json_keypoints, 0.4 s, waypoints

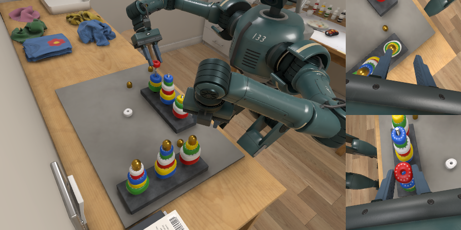R 437 -127 188, -17 65 -74, 97 25 0, 33. L 441 298 256, -26 -31 -91, -77 64 0, 43. Base. Camera 716 672 700, -31 -65 -69, -93 37 6
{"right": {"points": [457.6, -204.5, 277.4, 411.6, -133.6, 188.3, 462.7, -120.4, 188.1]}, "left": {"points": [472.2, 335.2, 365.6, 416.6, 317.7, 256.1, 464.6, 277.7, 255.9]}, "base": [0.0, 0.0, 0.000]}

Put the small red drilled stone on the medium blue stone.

{"right": {"points": [457.2, -206.3, 254.3, 427.5, -131.1, 165.1, 446.9, -126.2, 165.0]}, "left": {"points": [472.5, 335.1, 365.8, 416.8, 317.6, 256.4, 464.9, 277.6, 256.2]}, "base": [0.1, 0.2, 0.000]}
